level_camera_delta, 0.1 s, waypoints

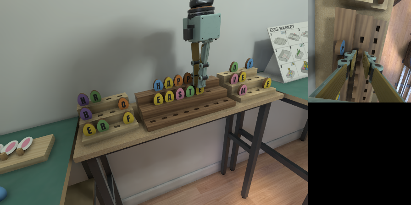R 164 229 617, 0 100 0, 32 0 -95, 21. Base. Camera 1144, -5 44 89, 99 11 0

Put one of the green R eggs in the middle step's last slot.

R499488500500500500500 B500500500
